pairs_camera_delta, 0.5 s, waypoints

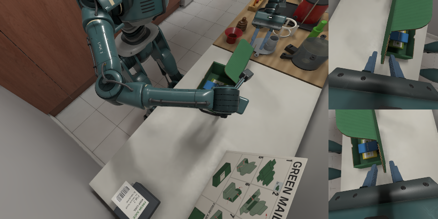R 232 -35 580, 41 -6 91, 84 41 -35, 33. L 405 -282 703, -23 86 46, -85 -41 33, 32. Base. Camera 710, -8 -49 -87

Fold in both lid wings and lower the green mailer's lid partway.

R: position x=+6 y=-2 z=+14 rotation rx=+0.0 ry=+0.1 rz=+0.0 grip=-9 | L: position x=-4 y=+12 z=+7 rotation rx=-0.1 ry=+0.0 rz=+0.0 grip=-8 | base forward=+0 left=+0 turn_left=+0.0
